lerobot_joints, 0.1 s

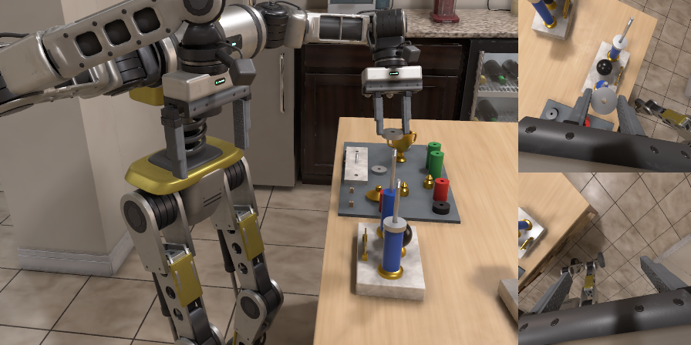R joints 115 66 -90 104 -74 109 -138, 393 -320 367, 0 0 -100, 0 -100 0, 110. L joints 77 56 -67 121 -97 78 14, 431 147 263, 29 -34 -89, -76 -64 0, 40. Torso joints 462. Camera 886 -790 668, -59 68 -44, 76 65 -3
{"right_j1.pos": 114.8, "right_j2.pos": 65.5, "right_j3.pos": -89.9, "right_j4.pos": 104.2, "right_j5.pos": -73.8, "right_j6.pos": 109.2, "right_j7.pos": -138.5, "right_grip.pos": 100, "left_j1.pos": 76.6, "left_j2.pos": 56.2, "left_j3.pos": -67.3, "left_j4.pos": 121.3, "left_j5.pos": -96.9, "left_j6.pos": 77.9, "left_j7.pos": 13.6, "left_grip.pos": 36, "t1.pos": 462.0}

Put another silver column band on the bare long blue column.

{"right_j1.pos": 114.8, "right_j2.pos": 65.6, "right_j3.pos": -89.9, "right_j4.pos": 104.2, "right_j5.pos": -73.8, "right_j6.pos": 109.2, "right_j7.pos": -138.6, "right_grip.pos": 100, "left_j1.pos": 76.8, "left_j2.pos": 54.0, "left_j3.pos": -67.8, "left_j4.pos": 119.7, "left_j5.pos": -97.8, "left_j6.pos": 78.0, "left_j7.pos": 14.0, "left_grip.pos": 28, "t1.pos": 462.0}
